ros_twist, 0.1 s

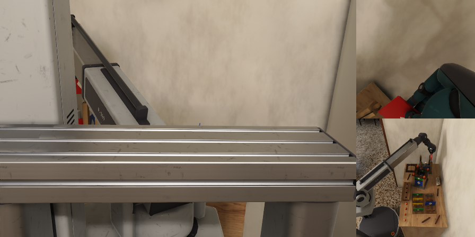R 818 334 1210, -3 -7 -100, 99 -12 -2, 0, tips 15 39 121, 23 53 121, 7 52 122, -8 29 64, -17 30 56. Base. Camera -527 5 1492, 94 -6 -33, -5 -100 3

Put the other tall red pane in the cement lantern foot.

twist: {linear: {x: 0.022, y: 0.000, z: -0.007}, angular: {x: 0.00, y: 0.00, z: 0.00}}
gripper: {position: 0.001}
thumb: {thumb_x: 0.000, thumb_y: 0.000, thumb_z: 0.000}
index: {index_x: 0.000, index_y: 0.000, index_z: 0.000}
middle: {middle_x: 0.000, middle_y: 0.000, middle_z: 0.000}
ring: {ring_x: 0.000, ring_y: 0.000, ring_z: 0.000}
little: {little_x: 0.000, little_y: 0.000, little_z: 0.000}
cmd_vel: {linear: {x: 0.000, y: 0.000}, angular: {z: 0.00}}
